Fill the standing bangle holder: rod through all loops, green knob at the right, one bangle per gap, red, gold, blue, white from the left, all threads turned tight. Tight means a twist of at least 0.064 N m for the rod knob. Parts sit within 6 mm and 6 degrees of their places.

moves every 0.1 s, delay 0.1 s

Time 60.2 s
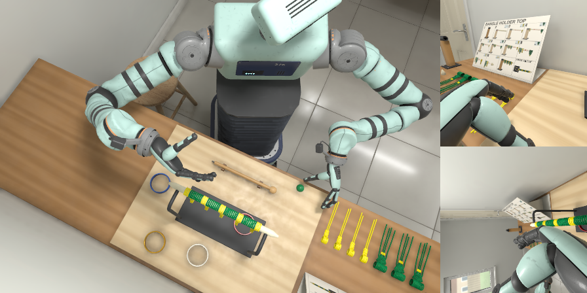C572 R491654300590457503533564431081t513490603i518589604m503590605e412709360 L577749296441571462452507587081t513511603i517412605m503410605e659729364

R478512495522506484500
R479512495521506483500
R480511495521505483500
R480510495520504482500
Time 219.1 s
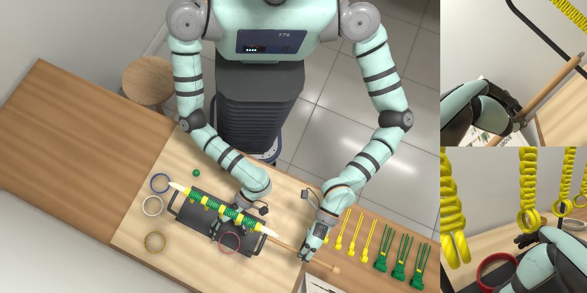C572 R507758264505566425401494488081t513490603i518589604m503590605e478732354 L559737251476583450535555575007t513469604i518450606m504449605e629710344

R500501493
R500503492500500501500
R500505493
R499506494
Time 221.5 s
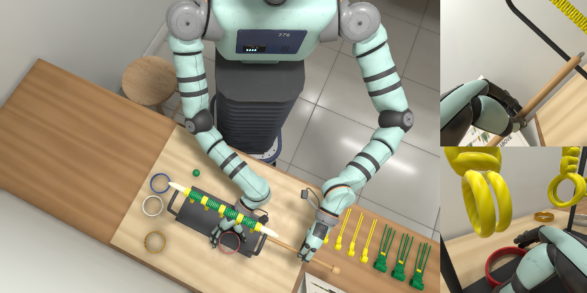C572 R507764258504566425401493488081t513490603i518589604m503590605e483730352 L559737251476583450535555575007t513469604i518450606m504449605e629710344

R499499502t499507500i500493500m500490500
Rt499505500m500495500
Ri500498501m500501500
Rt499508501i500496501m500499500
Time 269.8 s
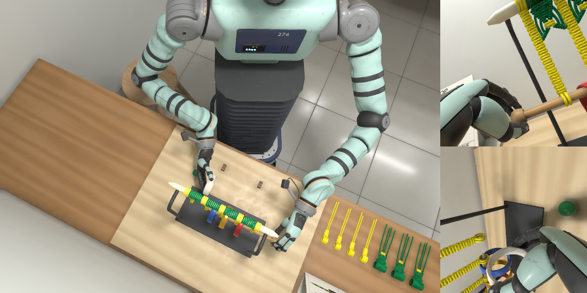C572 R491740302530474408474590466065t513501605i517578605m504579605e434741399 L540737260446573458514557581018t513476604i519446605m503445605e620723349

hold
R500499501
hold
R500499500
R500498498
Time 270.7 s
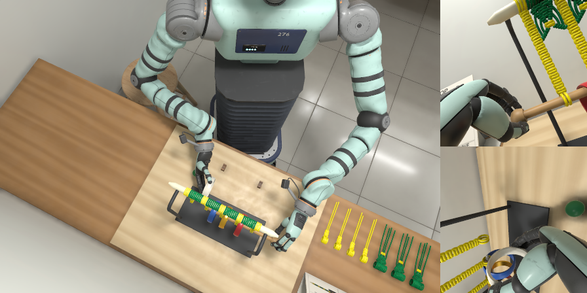C572 R490740300530473408475590465065t513501605i517578605m504579605e433740397 L540737260446573458514557581018t513476604i519446605m503445605e619723349

R489498479 L499498502
R489499480t500511500i499491500 L497498503
R491499485 L494498504
R494500491 L491498506
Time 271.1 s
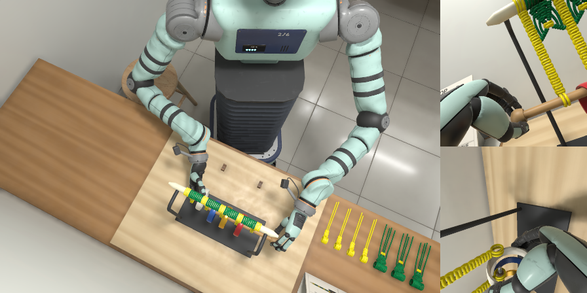C572 R485740289530473408475590465065t513501604i517577605m504579605e432738391 L540737260446573458514557581018t513476604i519446605m503445605e619724349

R497500497 L489498507
R498500500 L488498508
R499501502 L488498508
R500502502 L487498507
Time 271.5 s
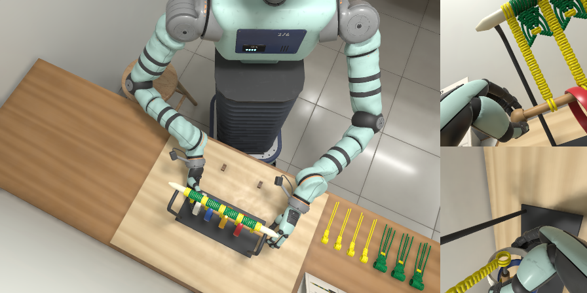C572 R483740287530473408475590465065t513500604i517577605m504579605e431737390 L535737262446573458514557581018t513476604i519446605m503445605e616726350

R500502501 L488498507
R500502501 L488498507
R500503502 L491498506
R500503502 L493498505
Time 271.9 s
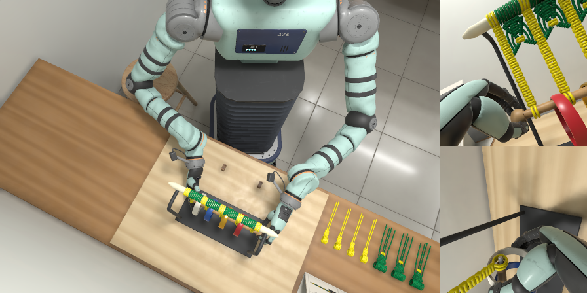C572 R482742287530473408475590465065t513500604i517577605m504579605e431737391 L530736265446573458514557581018t513476604i519446605m503445605e612728350

R501502501
R501501501 L499498502
R501500501
hold
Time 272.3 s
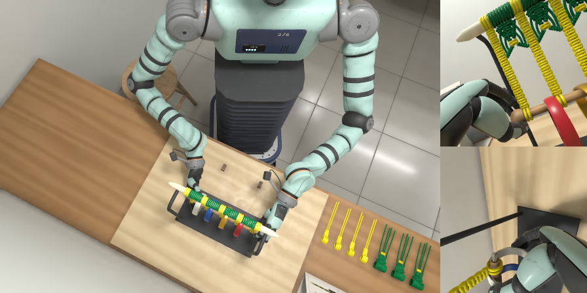C572 R482744287530473408475590465065t513500604i517577605m504579605e432738391 L527737266446573458514557581018t513476604i519446604m503445605e610729351

Lt502487497i499509498
Rt499512501i500493501
Lt502486496i499509497
Rt499506501i500496500m500498500 Lm500504499
Rt500500499i500500499m500499500 Lt502484495i499511496
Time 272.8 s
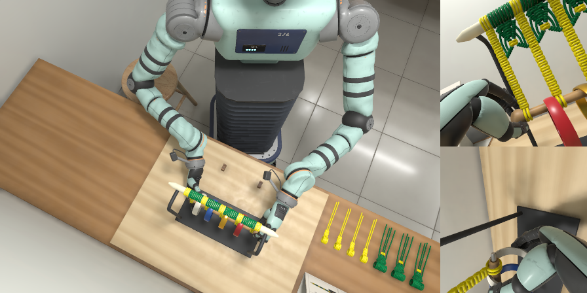C572 R482744287530473408475590465065t513500604i517577606m504579605e432738392 L527736266446573458514557581018t513476605i518446605m503445605e610729351

Rt500499500i500501500m500501500
Rt500499500i500502500m500502500
Rt500498500i500502500m500503500
Rt500498500i500503500m500503500
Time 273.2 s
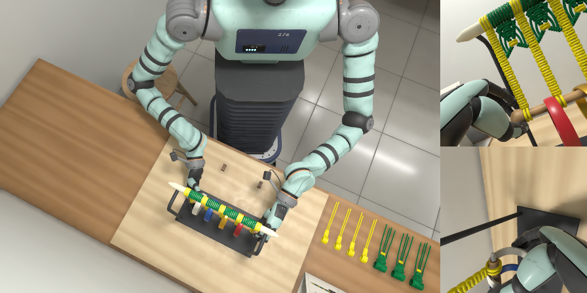C572 R482744287530473408475590465070t513497604i517579605m504580605e432738392 L527737266446573458514557581017t513476605i518446605m503446605e610729351

Rt500493500i500508500m500508500
Rt500492499i500509499m500508500
Rt500495499m499506500
hold
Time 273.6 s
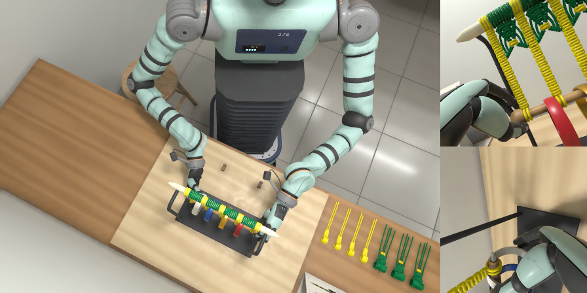C572 R482744287530473408475590465081t513490603i517588605m504588605e432738392 L527737266446573458514557581017t513476605i518446605m503446605e610729351

hold
Ri501503499
hold
hold
Ri500503499
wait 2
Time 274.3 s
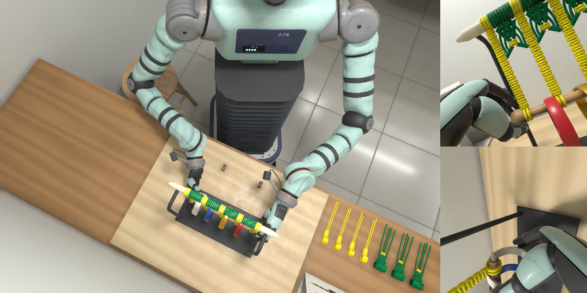C572 R482744287530473408475590465081t513489603i518588605m503589605e432738392 L527737266446573458514557581017t513476605i518446605m503446605e610729351

hold
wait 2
R501499503
R501500506
R503500511
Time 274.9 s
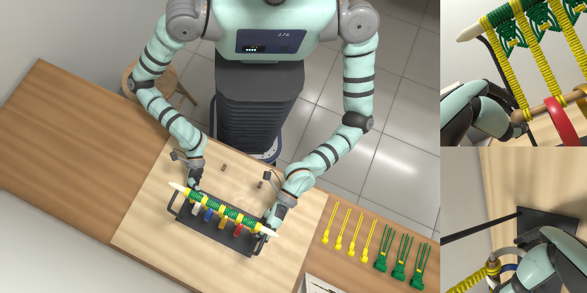C572 R483744287530473408475590465081t513489603i518589604m503589605e432738392 L527737266446573458514557581017t513476605i518446605m503446605e610729351

R505501519
R506500526
R506498532499499501500
R504497532497496504500
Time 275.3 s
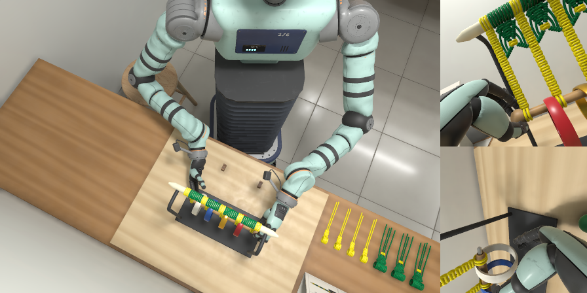C572 R485745297530473408474590465081t513489603i518589604m503589605e432740398 L527737266446573458514557581017t513476605i518446605m503446605e610729351

R501496528494494507500
R499497520491490510500
R497499512489487514500
R495501507488484517500
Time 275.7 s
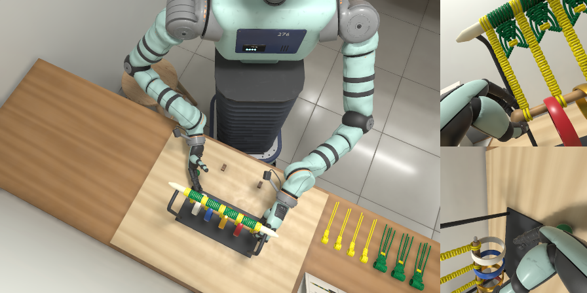C572 R485744307544469416468582453081t513489603i518589604m503590605e428737409 L527736266446573458514557581017t513476605i518446605m503446605e610729351

R495502504488482518500
R495501503490482518500
R496501503492481519500
R496500502493481519500
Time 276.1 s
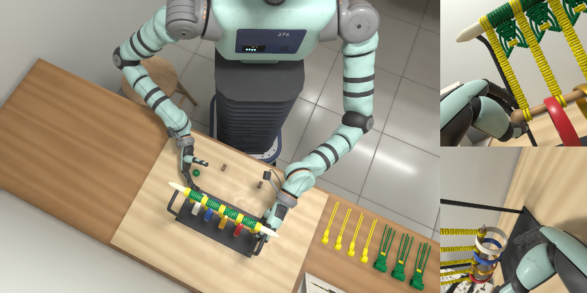C572 R484745309572473436464564432081t513489603i518589604m503590605e420730411 L527737266446573458514557581017t513476605i518446605m503446605e610729351

R496500501494481519500
R497499501495481520500
R497499502496481520500 Lt503483494m501505498
R497498502497481520500
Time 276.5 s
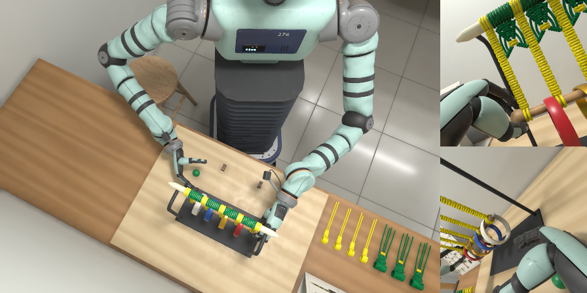C572 R483746310592494462469547417081t513489603i518589604m503590605e412720406 L527737266446573458514557581017t513476605i518446605m503446605e610729351

R498498502497481521500
R499498501498481522500
R499498501499482522500
R499498502499483523500
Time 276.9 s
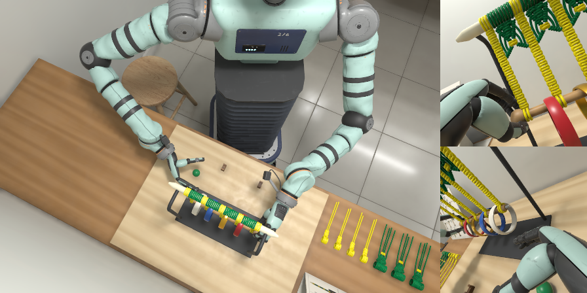C572 R482748312597524490482535408081t513489603i518589604m503590605e406704395 L527737266446573458514557581017t513476604i518446605m503446605e610729351

R499498503500483523500
R499498502500484523500
R500498502500485524500
R500498503500485525500
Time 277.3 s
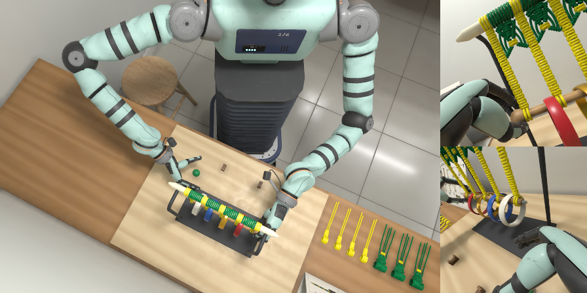C572 R482749313586551509492531405081t513489603i518589604m503590605e406682379 L527737266446573458514557581017t513476604i518446605m503446605e610729351

R500498503499486526500
R502500504498487526500
R503500505498488526500
R503500505497490527500
